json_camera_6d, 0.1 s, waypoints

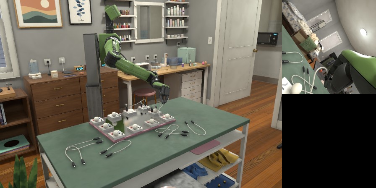R 139 42 1341, -3 91 -40, 58 -31 -75, 0, tips 13 37 124, 16 58 126, 7 45 63, -10 43 56. Base. Camera 1415, -2 -96 -29
{"arm": {"position": [0.139, 0.042, 1.341], "rotation": [0.811, 0.258, 0.526, 0.585, -0.312, -0.749], "gripper": 0.000, "thumb": [0.013, 0.037, 0.124], "index": [0.016, 0.058, 0.126], "middle": [0.007, 0.045, 0.063], "ring": [-0.010, 0.043, 0.056]}, "base": [0.000, 0.000, 0.000]}

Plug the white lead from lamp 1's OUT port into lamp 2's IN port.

{"arm": {"position": [0.135, 0.037, 1.359], "rotation": [0.944, 0.070, 0.321, 0.327, -0.305, -0.895], "gripper": 0.000, "thumb": [0.015, 0.043, 0.122], "index": [0.017, 0.051, 0.124], "middle": [0.007, 0.045, 0.065], "ring": [-0.010, 0.042, 0.057]}, "base": [0.000, 0.000, 0.000]}
